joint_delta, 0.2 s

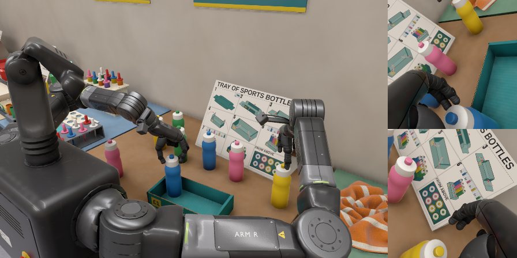R joints 81 53 -53 88 80 -78 -1, 575 -288 186, 0 0 -100, 86 51 0, 73, tips 15 3 125, 23 91 126, 6 91 126, -10 41 66, -21 39 60. L joints 101 37 -87 124 69 -69 52, 414 24 150, 0 1 -100, -77 64 0, 42, tips 15 -16 124, 24 -73 126, 6 -72 125, -10 -43 56, -22 -42 51. Torso joints 241. Base. Camera -174 -550 699, 68 56 -48, 61 -79 -4

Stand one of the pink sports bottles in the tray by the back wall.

R500501500501500500500499t500500500i500500500m500500500r500500500l501500500 L537504533495551468505522t500511500i500486500m500486500r500501504l500501503 B500500500
